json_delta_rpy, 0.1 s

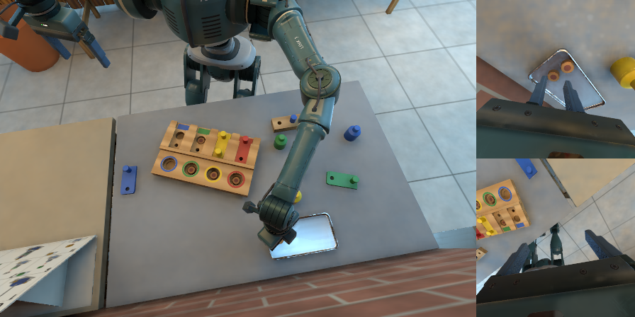R 364 -203 315, 0 0 -100, 0 -100 0, 110. L 628 413 48, 12 21 -97, -89 46 -1, 33. Base. Camera 694 323 728, -36 -13 -92, -28 96 -3

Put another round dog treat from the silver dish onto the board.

{"left": {"position": {"x": 0.1, "y": 0.6, "z": -1.0}}}
